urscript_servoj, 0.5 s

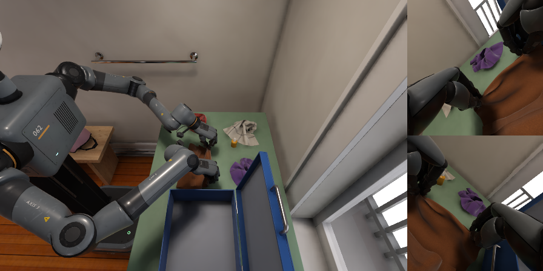R joints 62 38 -60 80 -139 62 -129, 653 -25 67, 5 1 -100, 99 11 5, 0, tips 17 45 120, 24 57 124, 6 55 124, -13 51 121. L joints 37 44 -48 100 26 -64 51, 649 139 63, 7 0 -100, -99 12 -7, 0, tips 15 -37 125, 24 -49 124, 6 -49 126, -13 -48 121. Torso joints 617. Base. Camera 666 -450 825, -5 65 -76, 100 5 -2
servoj([1.0772, 0.6668, -1.0436, 1.3989, -2.4212, 1.0764, -2.2470]) # right
rq_move(255) # right
set_thumb([0.017, 0.045, 0.120]) # right
set_index([0.024, 0.057, 0.124]) # right
set_middle([0.006, 0.055, 0.124]) # right
set_ring([-0.013, 0.051, 0.121]) # right
servoj([0.6529, 0.7655, -0.8459, 1.7491, 0.4451, -1.1150, 0.8919]) # left
rq_move(255) # left
set_thumb([0.015, -0.037, 0.125]) # left
set_index([0.024, -0.049, 0.124]) # left
set_middle([0.006, -0.049, 0.126]) # left
set_ring([-0.013, -0.048, 0.121]) # left
set_torso([0.617])
set_base([0.000, 0.000, 0.0000])

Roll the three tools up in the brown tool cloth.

servoj([1.0470, 0.7531, -1.0266, 1.6229, -2.5031, 1.1502, -2.1332]) # right
set_thumb([0.020, 0.059, 0.114]) # right
set_index([0.023, 0.043, 0.119]) # right
set_middle([0.006, 0.049, 0.121]) # right
set_ring([-0.013, 0.052, 0.121]) # right
servoj([0.5790, 0.8271, -0.8139, 1.9129, 0.3740, -1.1492, 0.9474]) # left
set_thumb([0.019, -0.057, 0.119]) # left
set_index([0.023, -0.041, 0.121]) # left
set_middle([0.006, -0.043, 0.123]) # left
set_base([0.000, 0.000, 0.0001])
